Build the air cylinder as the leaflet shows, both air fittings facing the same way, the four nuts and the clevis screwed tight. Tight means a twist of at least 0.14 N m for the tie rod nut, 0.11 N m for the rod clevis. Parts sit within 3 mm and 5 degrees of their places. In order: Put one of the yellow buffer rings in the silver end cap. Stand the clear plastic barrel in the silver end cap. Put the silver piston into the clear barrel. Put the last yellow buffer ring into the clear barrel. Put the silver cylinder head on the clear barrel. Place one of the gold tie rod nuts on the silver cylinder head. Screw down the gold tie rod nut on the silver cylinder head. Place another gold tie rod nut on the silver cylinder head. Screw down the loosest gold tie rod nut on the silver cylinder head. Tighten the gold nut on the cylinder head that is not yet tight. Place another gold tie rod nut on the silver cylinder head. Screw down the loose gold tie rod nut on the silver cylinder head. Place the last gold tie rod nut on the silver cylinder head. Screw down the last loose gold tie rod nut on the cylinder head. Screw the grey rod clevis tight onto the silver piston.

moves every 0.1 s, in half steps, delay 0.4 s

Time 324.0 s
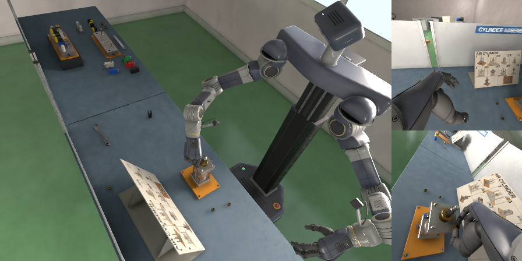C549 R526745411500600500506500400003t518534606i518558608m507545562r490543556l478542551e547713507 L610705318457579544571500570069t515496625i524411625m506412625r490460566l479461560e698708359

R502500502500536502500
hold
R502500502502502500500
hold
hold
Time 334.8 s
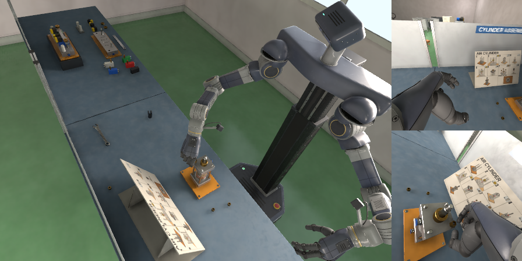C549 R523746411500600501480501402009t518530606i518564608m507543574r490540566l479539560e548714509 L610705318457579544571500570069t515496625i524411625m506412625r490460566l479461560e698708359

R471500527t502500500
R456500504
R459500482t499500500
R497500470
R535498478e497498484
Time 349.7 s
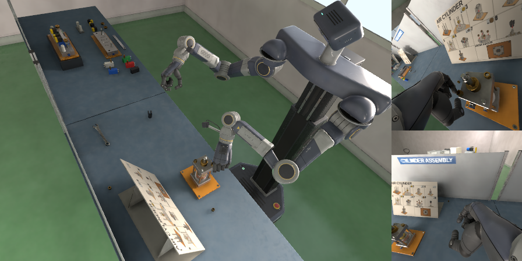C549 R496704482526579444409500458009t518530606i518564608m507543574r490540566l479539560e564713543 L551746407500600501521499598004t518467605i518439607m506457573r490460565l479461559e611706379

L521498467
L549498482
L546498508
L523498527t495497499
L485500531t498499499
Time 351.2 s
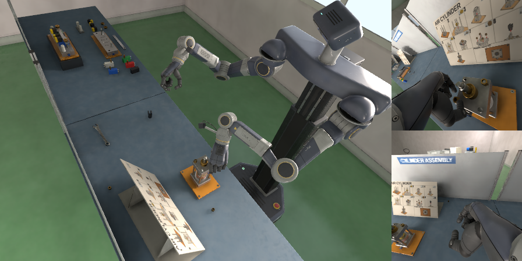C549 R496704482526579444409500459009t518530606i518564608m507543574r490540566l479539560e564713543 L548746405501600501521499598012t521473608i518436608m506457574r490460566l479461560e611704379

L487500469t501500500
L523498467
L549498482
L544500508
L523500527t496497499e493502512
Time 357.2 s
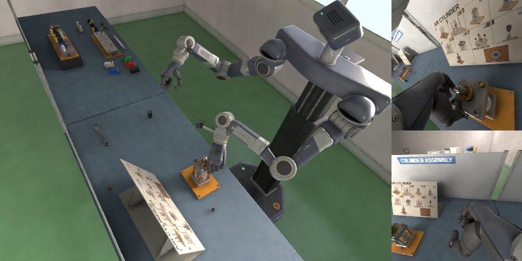C549 R496705483526579444409500459009t518530606i518564608m507543574r490540566l479539560e564713543 L545746405500600501520499598010t520471607i518436608m506457574r490460566l479461560e610704380

L460500488
L485500469t501500500
L521498467
L549498482e525512471
L546498508t497500500e513508489
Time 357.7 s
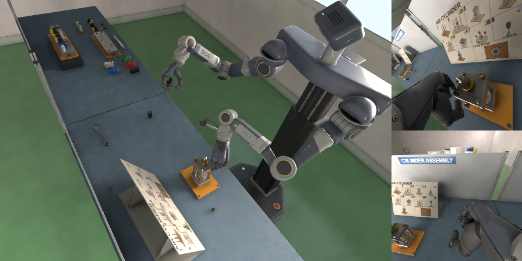C549 R496704482526579444409500458009t518530606i518564608m507543574r490540566l479539560e564713543 L546746409501600500520500598010t517470606i517434609m506457574r490460566l479461560e608704383

L527500527t493497499
L487500531
L459500516t500499500
L462500488t501500500
L483500469
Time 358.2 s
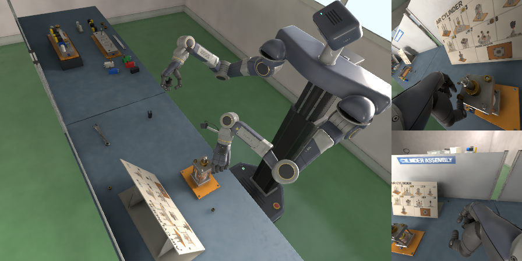C549 R496704483526579444409500459009t518530606i518564608m507543574r490540566l479539560e564713543 L550746406501600500520500598010t519471607i518436608m506457574r490460566l479461560e611705379

L521496467
L549496482
L546500508e512510491
L525500527t494496498e493500512
L487500531t498498499
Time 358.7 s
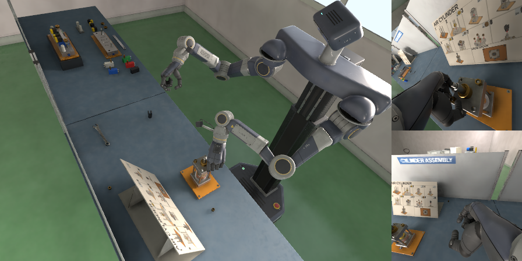C549 R496705482526579444409500458009t518530606i518564608m507543574r490540566l479539560e564713543 L543746406501600500520500598009t518470606i518436608m506457574r490460566l479461560e608703382

L457500516
L462500490
L485498469
L522498465
L549498482t501501500
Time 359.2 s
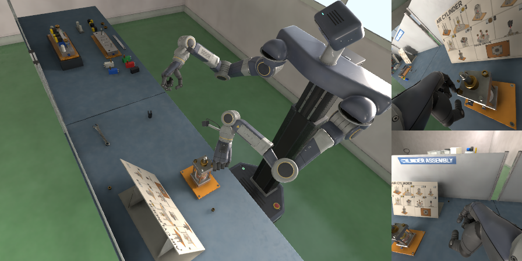C549 R497704482525579444409500458009t518530606i518564608m507543574r490540566l479539560e564713543 L549746409501600500520500598009t517470606i517435608m506457574r490460566l479461560e609705382

L546500506
L527500521t493497499e496502508
L487498525e477486523
L457500516t499499500e471480529
L462500494
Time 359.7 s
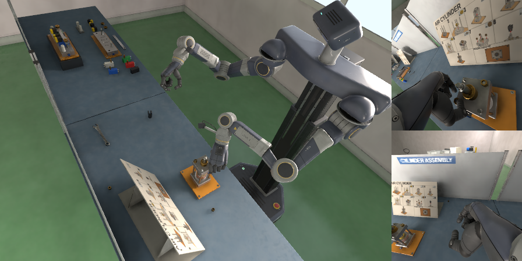C549 R496705483526579444409500459009t518530606i518564608m507543574r490540566l479539560e564713543 L547746405500600501521499598012t523473608i518436608m506457574r490460566l479461560e611705379

L489500477t501500500
L525498473
L551498484
L544498504
L521500521t496498499
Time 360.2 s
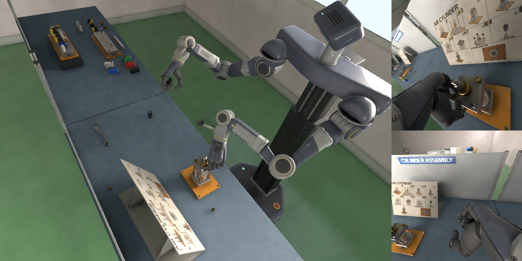C549 R496704482526579444409500458009t518530606i518564608m507543574r490540566l479539560e564713543 L544746408501600500520500598009t517470606i518436608m506457574r490460566l479461560e607703383

L483500525t499499499
L457500514
L464498492
L491498476e501490488
L525498473e517502473
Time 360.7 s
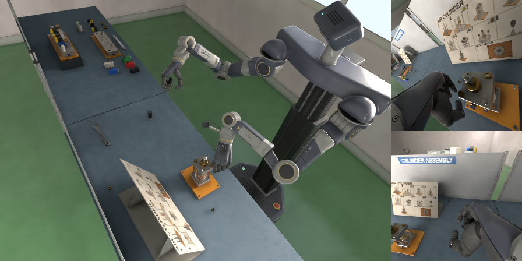C549 R496704482526579444409500458009t518530606i518564608m507543574r490540566l479539560e564713543 L550746407500600500520499598010t518471607i518436608m506457574r490460566l479461560e611706380

L549498484e525514473
L544500504e514514491
L521500521t495498499e498506508
L485500525t499499500
L457498514
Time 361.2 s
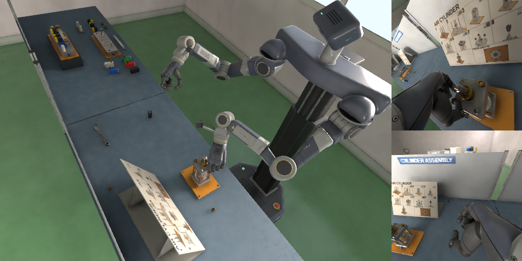C549 R496704482526579444409500458009t518530606i518564608m507543574r490540566l479539560e564713543 L545746405500600501520499598010t520471606i518436608m506457574r490460566l479461560e609704380

L464498492
L489498475
L525498473
L549500484
L544500504
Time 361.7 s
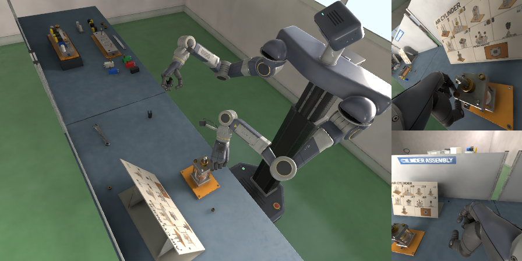C549 R496704482526579444409500458009t518530606i518564608m507543574r490540566l479539560e564713543 L546746409501600500520500598009t517470606i517435608m506457574r490460566l479461560e608704383

L521500521t496498499
L485500525
L457500514t500500499e471476527
L464498492t501500500
L489498475
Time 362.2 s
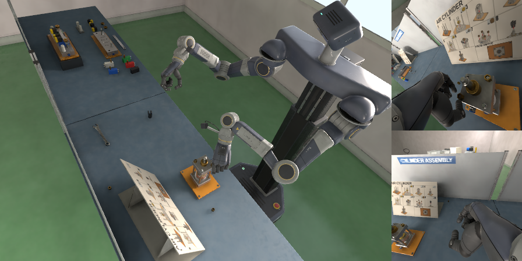C549 R496704482526579444409500458009t518530606i518564608m507543574r490540566l479539560e564713543 L549746405501600500520499598011t519472607i518436608m506457574r490460566l479461560e611706379

L525498473
L549498484
L540500498
L518500507t495498499
L494500510t498499499
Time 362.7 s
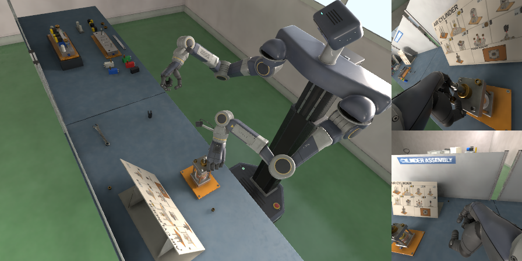C549 R496705482526579444409500458009t518530606i518564608m507543574r490540566l479539560e564713543 L544746406501600500520500598009t517470606i518436608m506457574r490460566l479461560e608703382

L484500507t500499500
L488498505t501500500
hold
L502498500
hold
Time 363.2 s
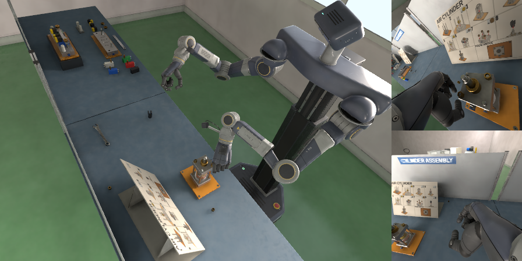C549 R496704482526579444409500458009t518530606i518564608m507543574r490540566l479539560e564713543 L549746406500600500520500598009t517470606i518436608m506457574r490460566l479461560e611706380

hold
hold
L504502500t500496500i501504500
L504504498t500495500i501505500
L504502498i501505500
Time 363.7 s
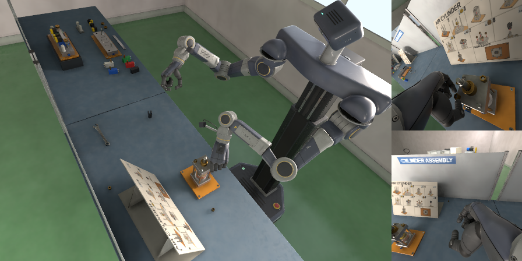C549 R496704482526579444409500458009t518530606i518564608m507543574r490540566l479539560e564713543 L547746407501600500520500598009t518470606i518436608m506457574r490460566l479461560e610705381

L504500498500504500500t500499500i500505500
L504498498500524500500t500503500i500505500e509496478
L502498498500546500500t501497497i501505497r500500499l500500499
L502500498500556502500t502483490i504516489m500500498r500500497l500500497
L502500500500558502500t504472481i506524479m500500497l501500497e532494455
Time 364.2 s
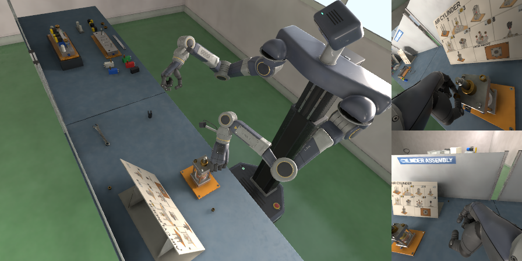C549 R496704482526579444409500458009t518530606i518564608m507543574r490540566l479539560e564713543 L547746407501600500521499598003t518467607i519440608m506457574r490460566l479461560e610705381

L502498500500556500500t504470478i507526477m500500497r500500497
L500498498502556500500t504469477i507528476m500500497r500500497l501499497
L500498498502556500500i507529475m500500497e538492458
L500500498500552500500m500500497r500500497
L500500498500534500500t504470476i508529474m500500497r500500497l500500498
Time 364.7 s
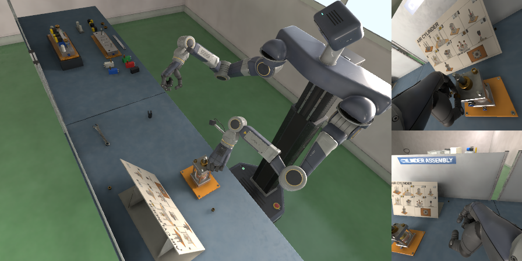C549 R496704482526579444409500458009t518530606i518564608m507543574r490540566l479539560e564713543 L547747406500600500561500579002t518466606i518443608m507457572r490460564l479461557e616704372

hold
Lm500500497r500499497l500500498
hold
Lm500500497l500499498
hold
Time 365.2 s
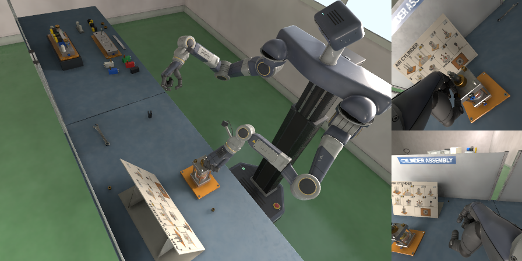C549 R496704482526579444409500458009t518530606i518564608m507543574r490540566l479539560e564713543 L547746406500600500588500548001t518465606i518442608m507457567r490460559l479460554e625703362

Lm500499498r499499499
hold
Lt503476483i506524481
Lt501491495i502510495r501500500
L502498498t500501500i500499500m500501501
Lt500502500i500498500
Lt500503500i500496500
Lt500504500i500495500
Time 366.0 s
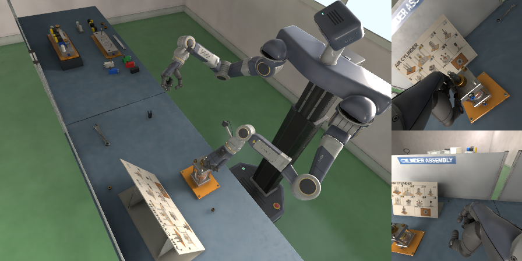C549 R496704482526579444409500458009t518530606i518564608m507543574r490540566l479539560e564713543 L547746406500600500588500548002t518465607i518442608m507456563r490458556l478459551e625703362

Lt499505500i499495500m500500505r499500503l500500503
Lt499502500m500500506r499501504l500501503
L502498500500478500500m500500506r499501507l500502506
L504500502500448500500i500500499m500500506e462506536
L504500504500430500500r500500504l501501504
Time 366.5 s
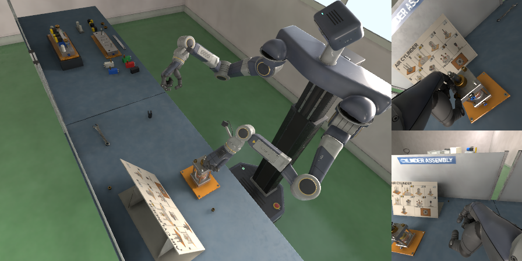C549 R496704482526579444409500458009t518530606i518564608m507543574r490540566l479539560e564713543 L547746406501600500588499548008t519469607i518437608m507457564r491458557l479459551e625703362

L504500502500426500500r500500502
L506500502498426500500r500500502l500500502e453504558
L506500500498426500500l500500501
L504498500500426500500
L506502502500428500500e454462540
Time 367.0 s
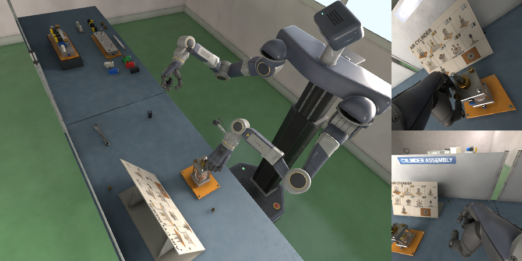C549 R496704482526579444409500458009t518530606i518564608m507543574r490540566l479539560e564713543 L547746407500600501562499578010t518471607i518436608m507457573r490460564l479461558e618704369

L506500502498448500500e459444516
Li500500501
L502498498500496500500
hold
hold
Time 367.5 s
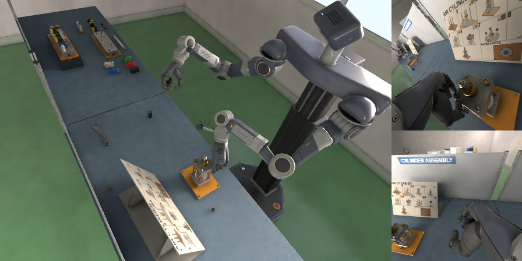C549 R496704482526579444409500458009t518530606i518564608m507543574r490540566l479539560e564713543 L547747407500600500499500600009t518471607i518436607m507457574r490460566l479461559e607702383

hold
Lt500498500i500502500
Lt500495500i501505500
Li501505500
Li501505500
Lt500503500i500505500
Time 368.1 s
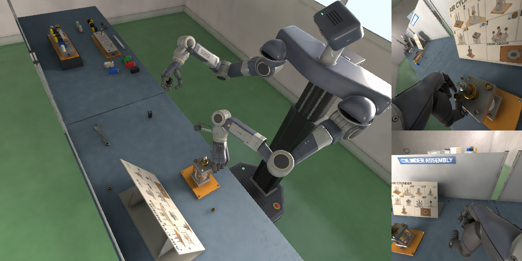C549 R496704482526579444409500458009t518530606i518564608m507543574r490540566l479539560e564713543 L547746407500600500494500600009t518471607i518436608m507457574r490460566l479461559e604698384

Li500505500
Lt501493495i501508495r500500499l500500499
Lt502479488i504518486m500500498r500500497l500500498
Lt505469479i507525477m500500497l501500497
Lt504470478i507526476m500500497r500500497l501499497
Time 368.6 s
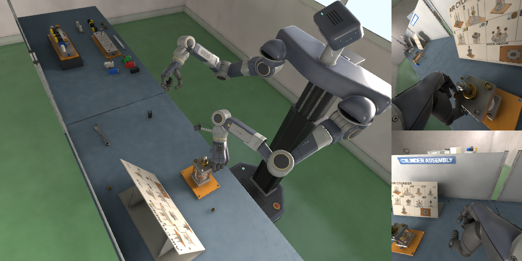C549 R496704482526579444409500458009t518530606i518564608m507543574r490540566l479539560e564713543 L547746407500600500494500600004t518468607i518442609m507457574r490460566l479461559e604698384

Lt504468476i507528474m500500497r500500497
L502500500502514500500m500500497l501499498
L502500498502532500500i508530473m500500497r500500497l500500498
L502500496500542500500t504471476m500500497l500500498e515492467
L502500496500546500500
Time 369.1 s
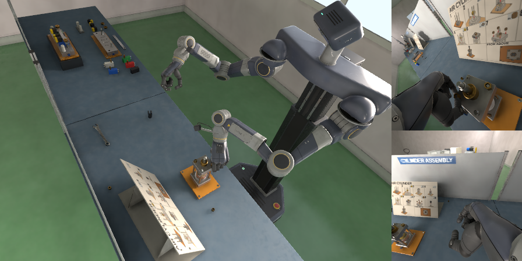C549 R496704482526579444409500458009t518530606i518564608m507543574r490540566l479539560e564713543 L547746407500600500495500600001t518466606i519443608m507457571r490460562l479461556e604698384

L502500496500548500500m500500497r500499497l500499498
L500500496500546500500
L500500496502532500500
L500500496502516500500i508531472m500499498r500499499l500499499
hold
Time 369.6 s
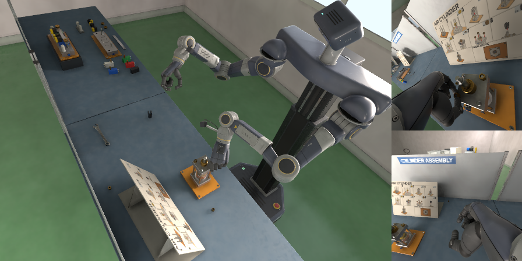C549 R496704482526579444409500458009t518530606i518564608m507543574r490540566l479539560e564713543 L547746407500600500527500596000t519464606i518441608m507457566r490460559l479460554e608697377

hold
Lm500499499r499499499
hold
hold
Lt500479486i505523484
L500498498t500495497i501507497
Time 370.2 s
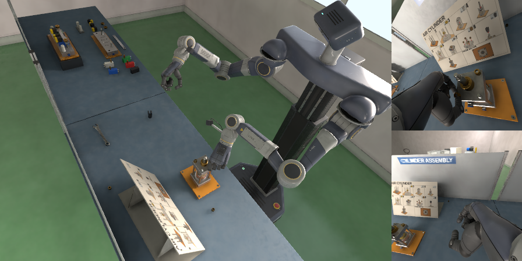C549 R496704482526579444409500458009t518530606i518564608m507543574r490540566l479539560e564713543 L548746407501600500545500589002t520464606i518441609m507455563r490458556l478458551e611697372

Lt500501500i500499500
Lt500502500i500497500
Lt500503500i500495500
L502498498t499505500i499494500m500501502r500501501l500500501
Lt498505499i499497499m500501505r501501504l501502503
Lt498503499m500502507l500501503
Lt498500500m500501507r500501507l501502505
L504500500500482500500m499500506l500500503e487498513
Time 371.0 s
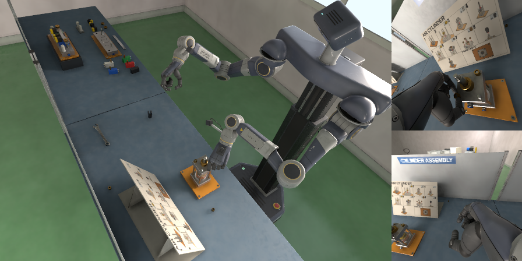C549 R496704482526579444409500458009t518530606i518564608m507543574r490540566l479539560e564713543 L547746407501600500546499589007t520468607i518438609m507455562r490457556l478458551e611697372

L504500502500448500500m499499505r500501505l500500503
L504500502500442500500t500499500r500500502l500500502
L504500502498470500500r500500502
L504500500498492500500i500501500
Ll501500501
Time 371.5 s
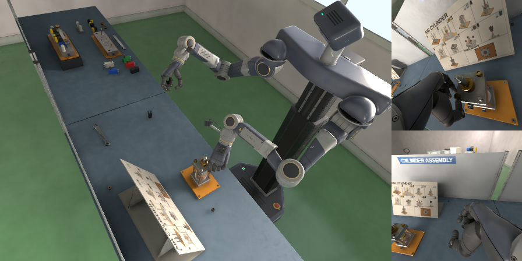C549 R496704482526579444409500458009t518530606i518564608m507543574r490540566l479539560e564713543 L547746406501600501536499593010t518471607i518435608m506457572r490459564l478460557e610697373

hold
hold
Ll500501501
hold
hold
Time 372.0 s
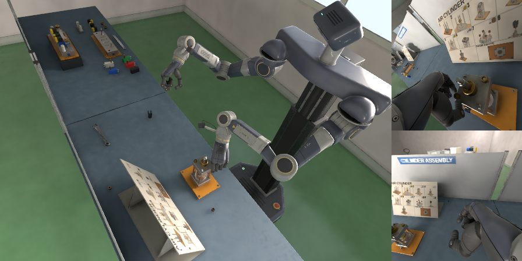C549 R496704482526579444409500458009t518530606i518564608m507543574r490540566l479539560e564713543 L548747407501600500515500599010t518470606i518436608m506456574r490460566l479460559e607698379

Lt500495500
hold
hold
Lt500502499
Lt501494496i502509496m500500499r500500498l500499499
Lt502483490i504520489m500500497r500500497l501500497
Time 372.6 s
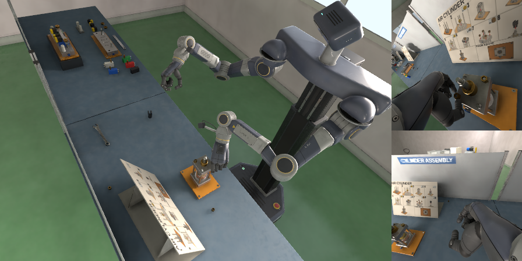C549 R496704482526579444409500458009t518530606i518564608m507543574r490540566l479539560e564713543 L548747407501600500515500599009t518470606i517435608m506456574r490460566l479461560e607698379

Lt504473482i507528480l501500497
Lt504471479i507527478m500500497r500500497l501500497
Lt504471478i506525480m500500497r500500497l501500497
Lt504473482i506523484m500500497
Lt503476484i505522485m500500497r500500497l500500498
Lt504474480i506525481m500500497l500500498
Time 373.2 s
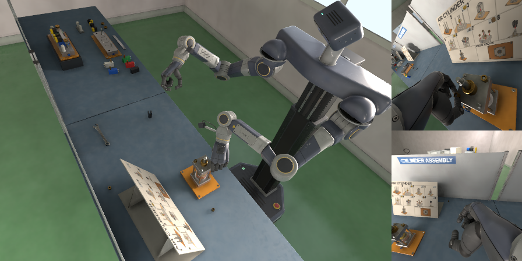C549 R496704482526579444409500458009t518530606i518564608m507543574r490540566l479539560e564713543 L548747407501600500515500599002t518465605i519441606m506456571r490460564l479461558e607698379

L500500496500512500500t505472476i507527477m500500497r500499497l500500498
L500500494500532500500m500500497r500499497l500499498e515492473
L500500494502548502500m500500497
L498500494502554502500m500499498r500499498l500499499
L496502494500554500500e526488457
